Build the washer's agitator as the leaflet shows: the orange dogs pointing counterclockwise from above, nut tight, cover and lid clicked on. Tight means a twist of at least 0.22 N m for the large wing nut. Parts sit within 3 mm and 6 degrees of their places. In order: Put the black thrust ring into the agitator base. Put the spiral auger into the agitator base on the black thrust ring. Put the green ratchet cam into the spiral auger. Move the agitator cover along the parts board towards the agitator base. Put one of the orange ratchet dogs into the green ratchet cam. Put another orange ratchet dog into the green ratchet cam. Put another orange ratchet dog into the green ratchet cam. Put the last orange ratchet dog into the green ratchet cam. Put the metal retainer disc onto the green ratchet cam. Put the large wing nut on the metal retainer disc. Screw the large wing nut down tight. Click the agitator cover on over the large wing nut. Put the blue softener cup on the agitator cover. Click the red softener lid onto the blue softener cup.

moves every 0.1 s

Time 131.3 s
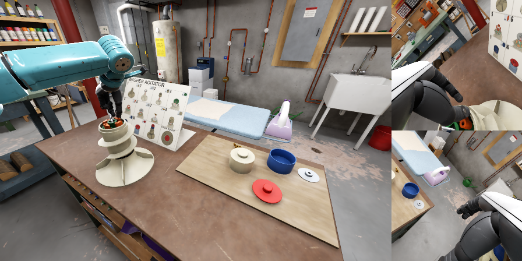C532 R610505270500600500531500595096t515488623i521606624m504606625e626514211 L427558373500600500590500456003t516466625i516440625m506457574e404519306 E518532

hold
hold
Lt498502500
hold
hold
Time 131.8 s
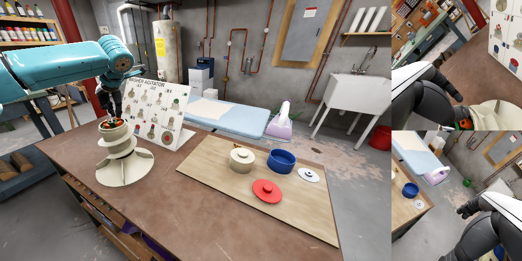C532 R610505270500600500531500595096t515488623i521606624m504606625e626514211 L427558373500600500590500456004t515467624i516440625m506457574e403519305 E518532

Lt499502500
L500501501
hold
L500496501e502495499
L500487501e504490498
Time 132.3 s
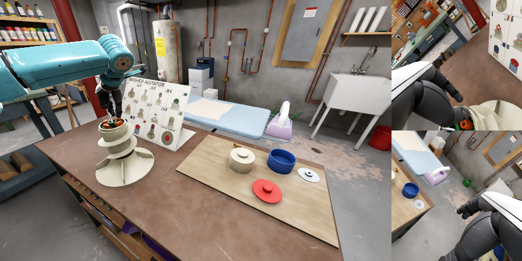C532 R610505270500600500531500595096t515488623i521606624m504606625e626514211 L427557373500600500590500456005t514468624i516440625m506457574e404518305 E518532

L500479501e506489499
L501478500t501499500
L500482500
L500491500
hold
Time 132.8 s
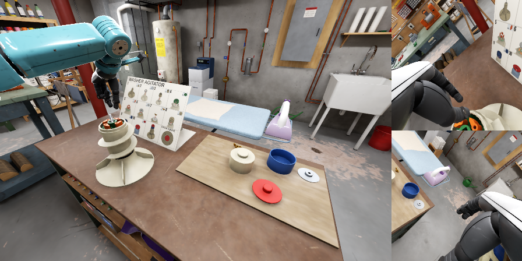C532 R610505270500600500531500595096t515488623i521606624m504606625e626514211 L427548373500600500590500456004t515467624i516440625m506457574e406514305 E518532

L500500500
hold
L496500497
L489499492
L485503490
L488510492
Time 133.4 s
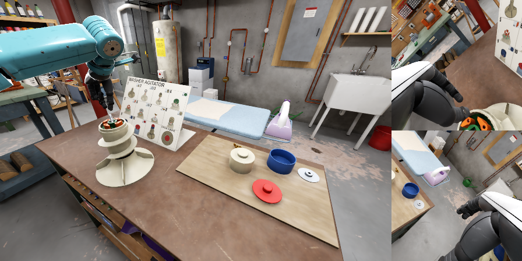C532 R610505270500600500531500595096t515488623i521606624m504606625e626514211 L423549370500600500590500456004t515467624i516440625m506457574e402515303 E518532

L493517495
L497519498499500501500
L499515500
L500507500500500500500
hold
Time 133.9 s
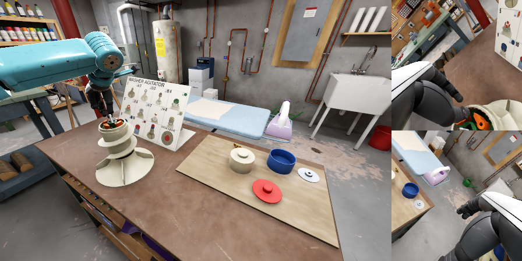C532 R610505270500600500531500595096t515488623i521606624m504606625e626514211 L421556369499600500590500456004t515467624i516440625m506457574e399519302 E518532

hold
hold
L501502501
L501504501
L500506500
L500507500
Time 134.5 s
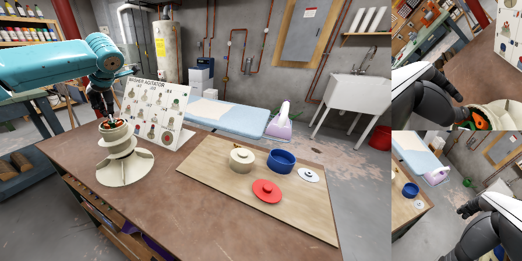C532 R610505270500600500531500595096t515488623i521606624m504606625e626514211 L422556370500600500590500456003t515467624i516440625m506457574e399519303 E518532

L501504501
hold
hold
hold
L500500501
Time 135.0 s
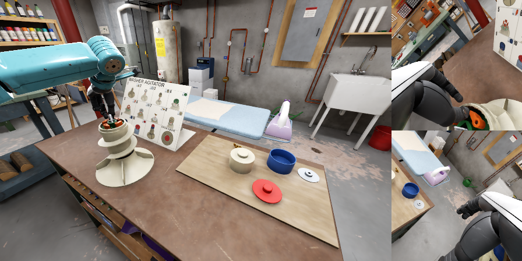C532 R610505270500600500531500595096t515488623i521606624m504606625e626514211 L422558370500600500590500456004t515467624i516440625m506457574e399520303 E518532

hold
hold
L501500500
hold
hold
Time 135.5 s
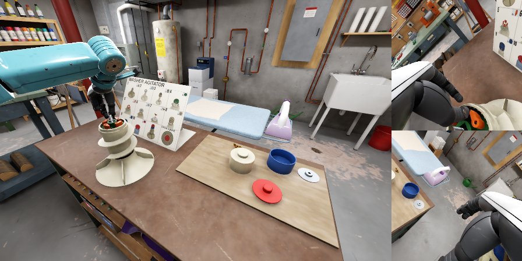C532 R610505270500600500531500595096t515488623i521606624m504606625e626514211 L422558370500600500590500456004t515467624i516440625m506457574e399520303 E518532

hold
hold
L499500500
L499498499
L499490499
L500481500
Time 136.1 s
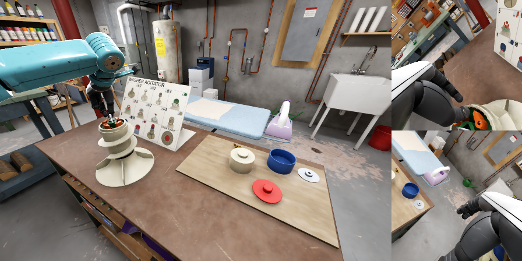C532 R610505270500600500531500595096t515488623i521606624m504606625e626514211 L422556370500600500590500456004t515467624i516440625m506457574e399519302 E518532

L500477500
L500479500e504489497
L500487500
hold
hold
hold
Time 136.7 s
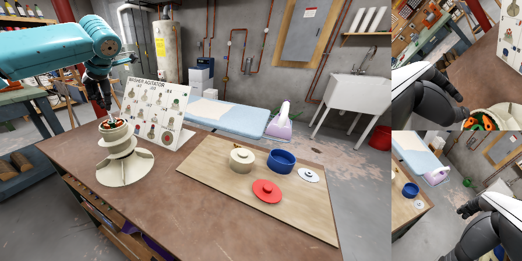C532 R610505270500600500531500595096t515488623i521606624m504606625e626514211 L422548370500600500590500456004t515467624i516440625m506457574e401515302 E518532

L506500508
L510502514501500499500
L510509513
L505515507
L501518503
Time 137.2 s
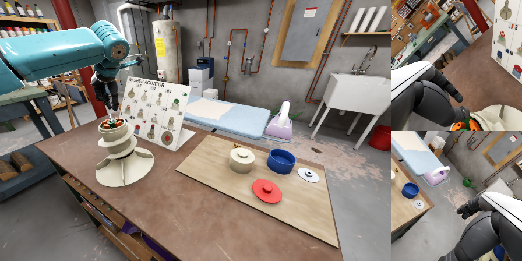C532 R610505270500600500531500595096t515488623i521606624m504606625e626514211 L425552375500600500590500456004t515467624i516440625m506457574e405516305 E518532

L500517501500500500500
L500510500
L500503500
hold
hold
L500502499
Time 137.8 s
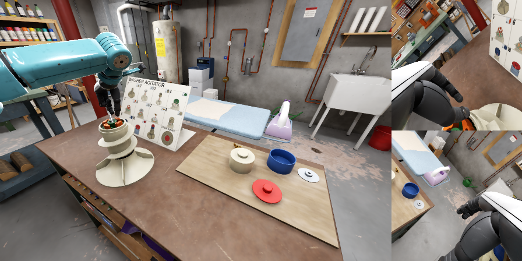C532 R610505270500600500531500595096t515488623i521606624m504606625e626514211 L425556375500600500590500456004t515467624i516440625m506457574e404518306 E518532

L500503499
L499504499
L499505500
L500503499
L500501497
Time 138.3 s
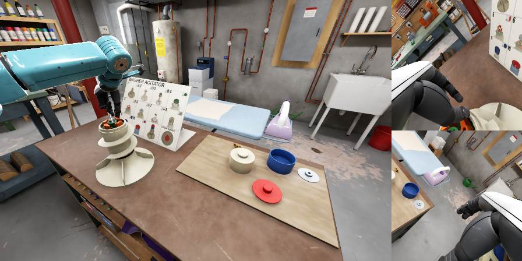C532 R610505270500600500531500595096t515488623i521606624m504606625e626514211 L425558374500600500590500456004t515467624i516440625m506457574e403519305 E518532

hold
hold
hold
Lt499501500
L500501499
hold
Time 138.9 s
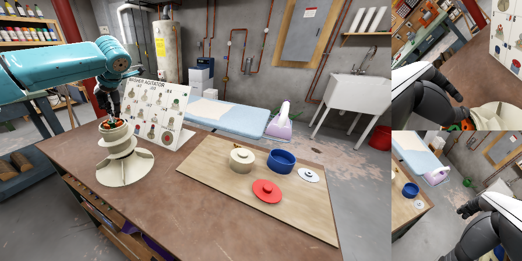C532 R610505270500600500531500595096t515488623i521606624m504606625e626514211 L425558374500600500590500456003t516467624i516440625m506457574e403519305 E518532

hold
hold
hold
L500501501
L500499502
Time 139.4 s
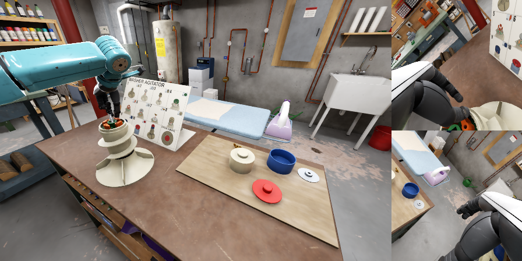C532 R610505270500600500531500595096t515488623i521606624m504606625e626514211 L425558374501600500590500456004t515467624i516440625m506457574e403519305 E518532

L500491501t499501501
L500481500e505488498
L501477500e506486497
L500479500e506491500
L500487500t501499499
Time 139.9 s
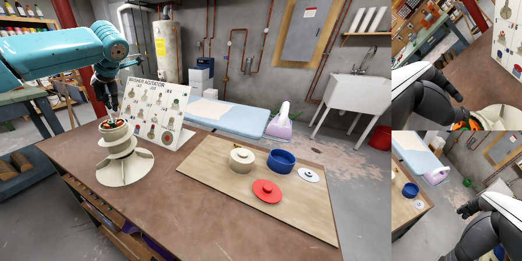C532 R610505270500600500531500595096t515488623i521606624m504606625e626514211 L425550374500600500590500456005t515468625i516440625m506457574e405515305 E518532

hold
hold
hold
B500500499
B500498490
B500493475
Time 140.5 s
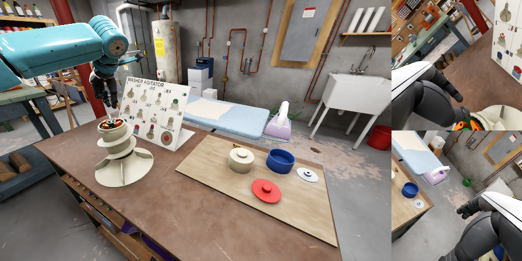C532 R610505270500600500531500595096t515488623i521606624m504606625e626514211 L425549374501600500590500456004t515467624i516440625m506457574e406515304 E518532

B499487459
B498483446
B498481438
B498481436
B498482439
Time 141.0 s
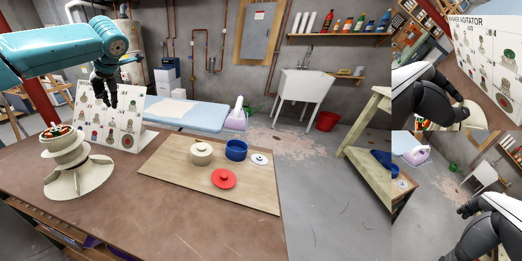C532 R610505270500600500531500595096t515488623i521606624m504606625e627515207 L425548374500600500590500456004t515467624i516440625m506457574e409515306 E518532

B499484447
B499488460
B499493476
hold
hold
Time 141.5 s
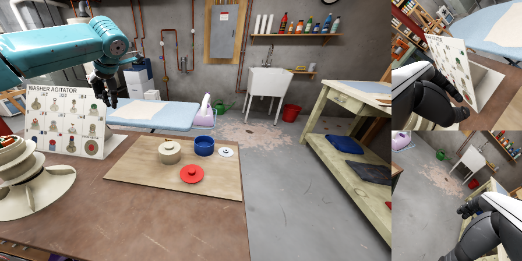C532 R610505270500600500530500595096t515488623i521606624m504606625e626515211 L425548374500600500590500456004t515467624i516440625m506457574e405515305 E518532

hold
hold
hold
hold
hold
E504503
